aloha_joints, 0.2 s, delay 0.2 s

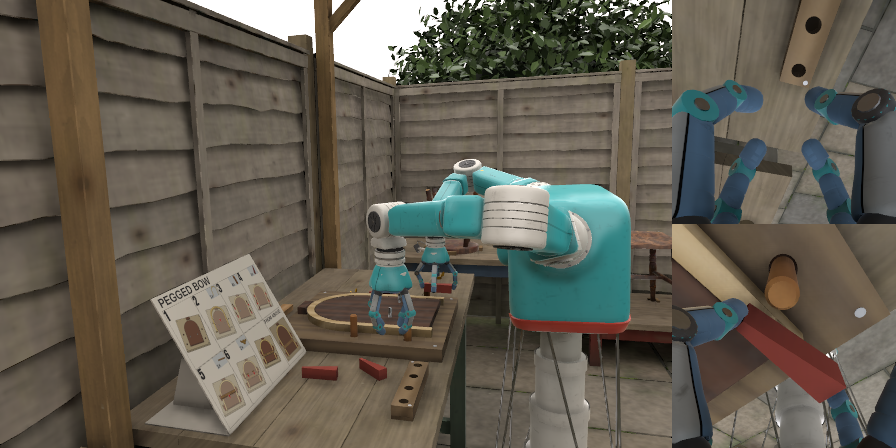R joints 92 69 -98 131 -92 68 75, 348 -239 92, 0 0 -100, -100 -7 0, 79, tips 0 -39 122, 95 0 108, 0 53 123, -95 0 109. L joints 77 100 -72 125 -77 83 -77, 351 402 184, 0 0 -100, -49 -87 0, 42, tips 0 28 123, 27 0 123, 0 -28 123, -28 0 123. Torso joints 415. Base. Camera 124 1426 557, 31 -94 -15, -95 -31 -4
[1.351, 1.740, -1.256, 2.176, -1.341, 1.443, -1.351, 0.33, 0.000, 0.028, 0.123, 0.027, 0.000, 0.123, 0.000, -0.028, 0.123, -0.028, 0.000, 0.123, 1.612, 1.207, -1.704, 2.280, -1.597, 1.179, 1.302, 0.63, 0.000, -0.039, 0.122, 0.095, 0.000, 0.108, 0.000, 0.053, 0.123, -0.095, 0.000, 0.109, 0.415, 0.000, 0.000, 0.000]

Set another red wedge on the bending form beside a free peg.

[1.351, 1.740, -1.256, 2.176, -1.341, 1.443, -1.352, 0.33, 0.000, 0.027, 0.123, 0.028, 0.000, 0.123, 0.000, -0.028, 0.123, -0.028, 0.000, 0.123, 1.584, 1.218, -1.721, 2.262, -1.609, 1.177, 1.268, 0.51, 0.000, -0.024, 0.118, 0.096, 0.000, 0.108, 0.000, 0.031, 0.121, -0.096, 0.000, 0.108, 0.415, 0.000, 0.000, 0.000]
